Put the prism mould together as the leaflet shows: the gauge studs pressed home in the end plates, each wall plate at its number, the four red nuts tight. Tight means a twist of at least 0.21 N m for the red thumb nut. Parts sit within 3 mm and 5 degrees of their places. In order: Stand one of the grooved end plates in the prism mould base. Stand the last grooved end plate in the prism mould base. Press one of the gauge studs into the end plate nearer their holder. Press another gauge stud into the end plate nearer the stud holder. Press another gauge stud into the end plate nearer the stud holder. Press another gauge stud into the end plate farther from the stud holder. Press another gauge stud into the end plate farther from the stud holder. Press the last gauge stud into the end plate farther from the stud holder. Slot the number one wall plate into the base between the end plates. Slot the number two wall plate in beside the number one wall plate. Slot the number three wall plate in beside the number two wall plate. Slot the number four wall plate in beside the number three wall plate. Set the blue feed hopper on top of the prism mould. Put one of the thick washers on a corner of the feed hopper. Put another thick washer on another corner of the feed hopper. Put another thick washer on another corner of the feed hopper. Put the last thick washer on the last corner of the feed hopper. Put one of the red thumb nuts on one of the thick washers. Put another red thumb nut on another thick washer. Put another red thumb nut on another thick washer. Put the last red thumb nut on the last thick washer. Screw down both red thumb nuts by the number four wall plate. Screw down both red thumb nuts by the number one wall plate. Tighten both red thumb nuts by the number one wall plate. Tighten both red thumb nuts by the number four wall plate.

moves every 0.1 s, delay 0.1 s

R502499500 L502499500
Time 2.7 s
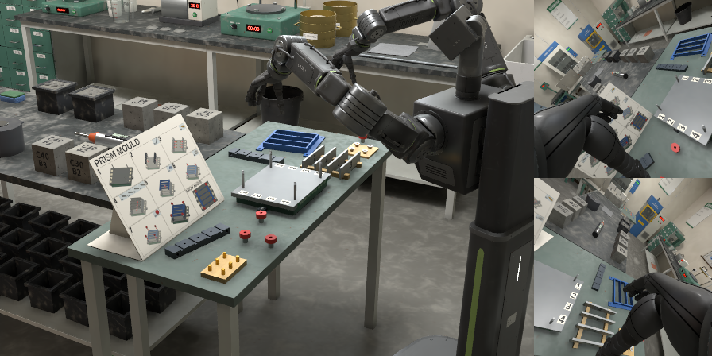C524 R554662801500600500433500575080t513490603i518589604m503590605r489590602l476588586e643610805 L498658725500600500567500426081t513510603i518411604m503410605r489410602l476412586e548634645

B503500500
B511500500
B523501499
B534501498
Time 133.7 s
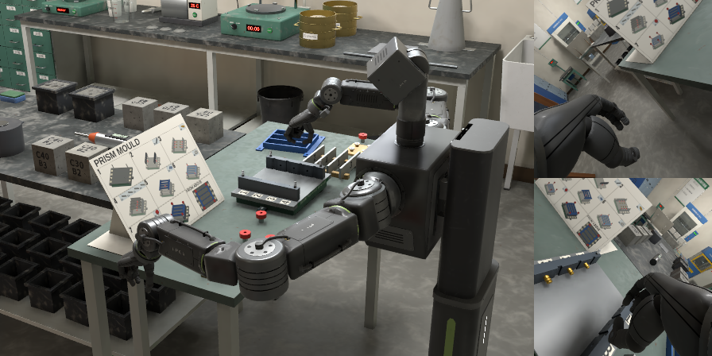C524 R522712793500600501403500524010t514523591i514556591m506537563r492534556l482532550e618674770 L424728616500600501572500430034t513484604i520438605m506437606r491466555l482467550e494677549

B500464500
B500454500
B500447500
B500441500
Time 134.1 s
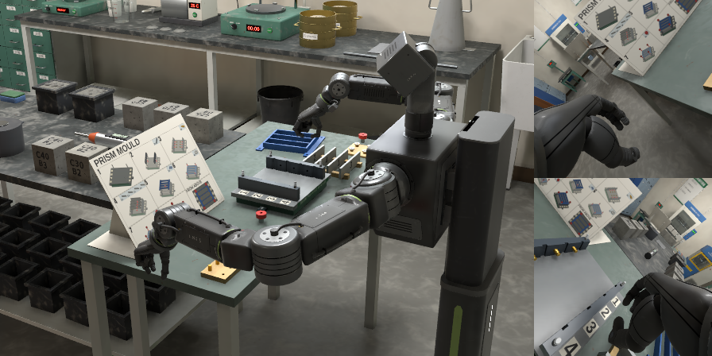C524 R532712810500600500403500524010t514523591i514556591m506537563r492534556l482532550e627674786 L433727633500600500572500430034t513484604i520438605m506437606r491466555l482467550e504677565

B500437500
B501434500
B501433500
B500433500
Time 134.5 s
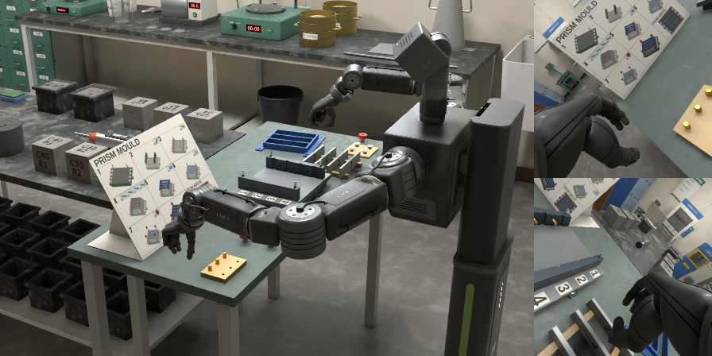C524 R545712835500600500403500524010t514523591i514556591m506537563r492534556l482532550e640674811 L447727658500600500572500430034t513484604i520438605m506437606r491466555l482467550e517677590

B500436500
B500441500
B500448500
B500456500
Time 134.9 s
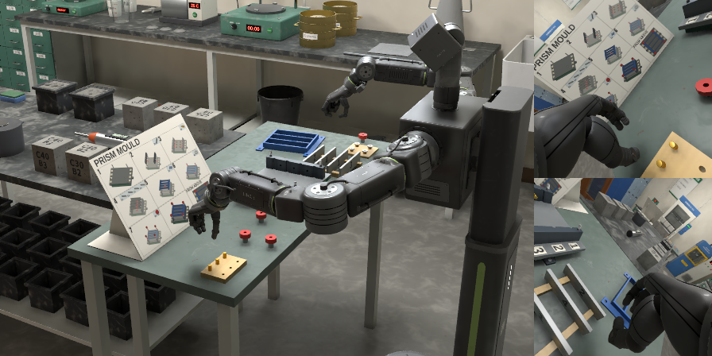C524 R558713858500600500403500524010t514523591i514556591m506537563r492534556l482532550e653674833 L460727681500600500572500430034t513484604i520438605m506437606r491466555l482467550e530677612

B500465500
B500475500
B500485500
hold
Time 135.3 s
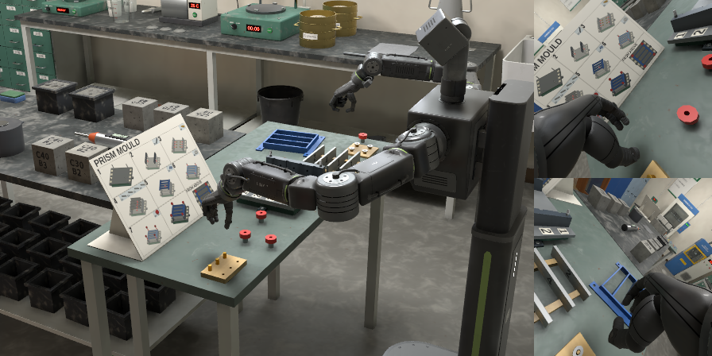C524 R564713868500600500403500524010t514523591i514556591m506537563r492534556l482532550e658674844 L465727691500600500572500430034t513484604i520438605m506437606r491466555l482467550e535677622

hold
hold
hold
hold
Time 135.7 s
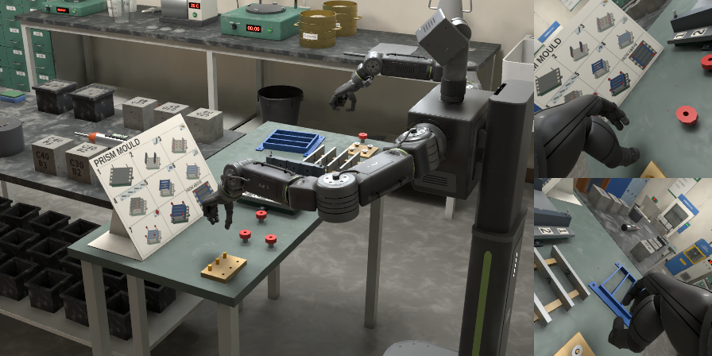C524 R563712867500600500403500524010t514523591i514556591m506537563r492534556l482532550e658674844 L465727690500600500572500430034t513484604i520438605m506437606r491466555l482467550e535677623

hold
Lt500502501i500497501m500502499
Lt500509501i498489502m499513491
Lt500518501i496481501m499521478
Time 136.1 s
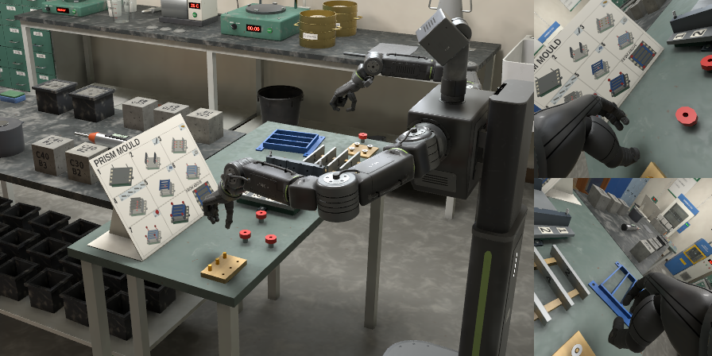C524 R563712867500600500403500524010t514523591i514556591m506537563r492534556l482532550e658674844 L465727690500600500572500430037t513487605i519433606m505442603r491466555l482467550e535677623

Lt500522499i494479498m500522466
Lt500517497i495485496m499512470
Li496492497m500505483
Lm501502494
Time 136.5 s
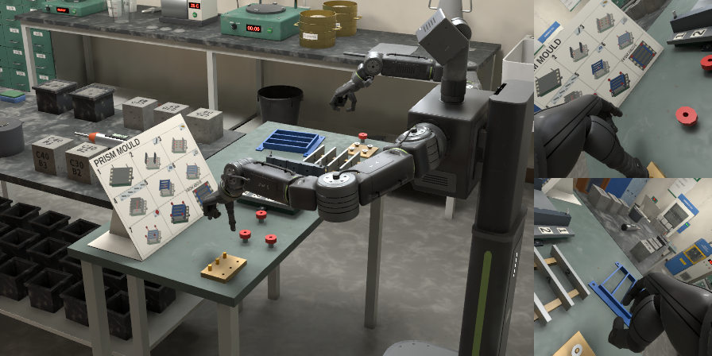C524 R563712867500600500403500524010t514523591i514556591m506537563r492534556l482532550e658674844 L465727690500600500572500430059t513509604i513412604m504463567r491466555l482467550e535677623

Lm501501495
Lt500501500
hold
hold
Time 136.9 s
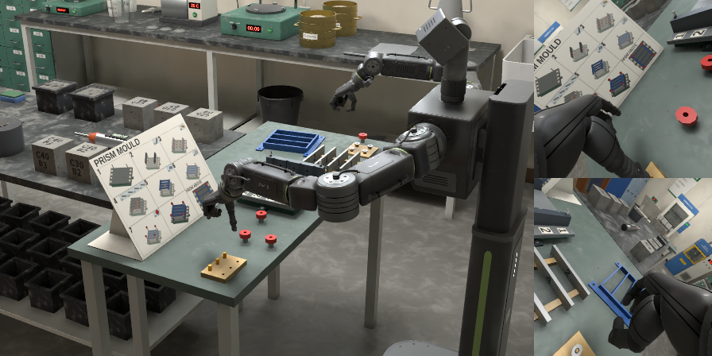C524 R563712867500600500403500524010t514523591i514556591m506537563r492534556l482532550e658674844 L465727690500600500572500430061t513511603i513411604m505464562r491466555l482467550e535677623

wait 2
L501501498498501502500t500492501i500508500
L502502497496502505500t500488498i500515492
L503505495493503509500t500485491i500516487
L503506493490505513500t500487487i500511488
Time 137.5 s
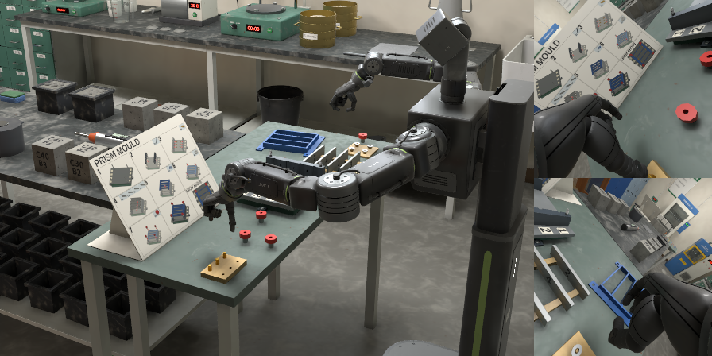C524 R563712867500600500403500524010t514523591i514556591m506537563r492534556l482532550e658674844 L465728690495600496571501429040t513498601i513427597m505464562r491466555l482467550e536677622

L503508491488506516500t500490489i501510494
L503509490486507518500t500489494i501511499
L504510490485507519500t501490498i501511500
L504510490485507519500t501489499i500505500
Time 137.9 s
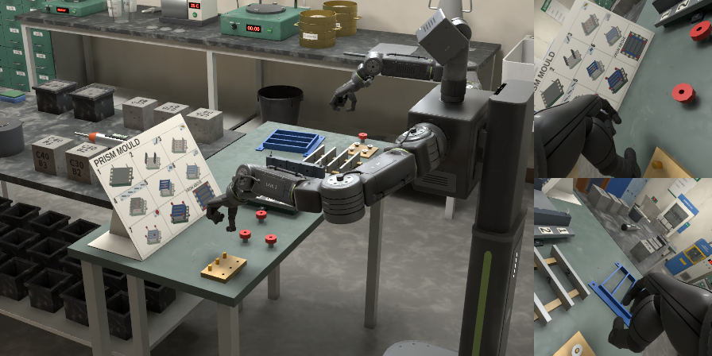C524 R564712867500600500403500524010t514523591i514556591m506537563r492534556l482532550e658674844 L465731686476595482565503424020t513484591i514440591m505464562r491466555l482467550e538677620

L504510490485507519500t501494500i500501500
L504511490485507519500t500499499i501505498m500500499r500500499
L504511490485507519500t499505500i500502500m500499500r500500501
L504512489485507518500t501500500
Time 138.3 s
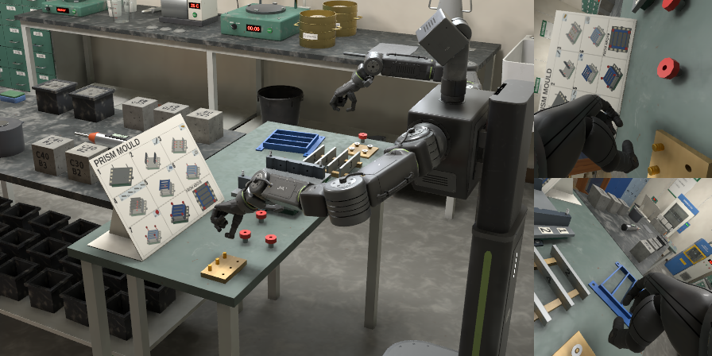C524 R563712867500600500403500524010t514523591i514556591m506537563r492534556l482532550e658674844 L465734682454583470558502419014t514480590i515445590m505464562r491466555l482467550e541678618

L504512490487506517500t501497500m500500501r500500501
L503513492489505514500
L502513494492504510500t500495498i501506498m500500499r500500499
L502511496495503506500t501489495i503513494m500500497r500500497l501500498
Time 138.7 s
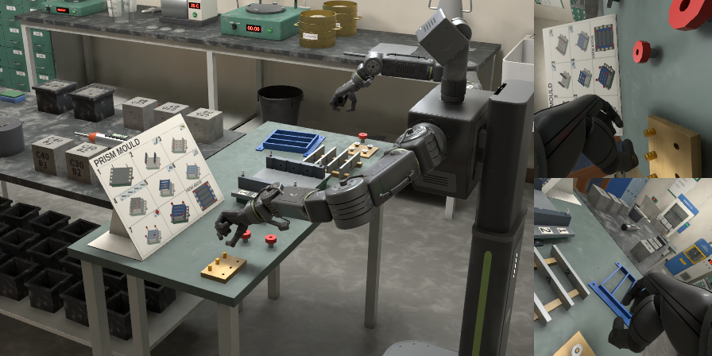C524 R564712867500600500403500524010t514523591i514556591m506537563r492534556l482532550e658674844 L466738679439570463552500415010t515477590i515445591m505464562r491466556l482467550e542679617

Lt500500501i500499501m499500500r500500499l501500500
Li499494502m500500501r500500501l500500501
L501500500500500501500i498492503m500500502
L501500500
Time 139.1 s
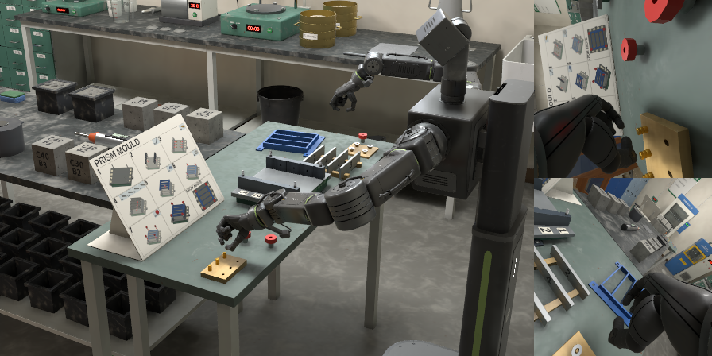C524 R563712867500600500403500524010t514523591i514556591m506537563r492534556l482532550e658674844 L466740679436567462551500414009t515476591i515445591m505463562r491466555l482467550e542679617

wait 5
L500499499
hold
hold
hold
L500503499
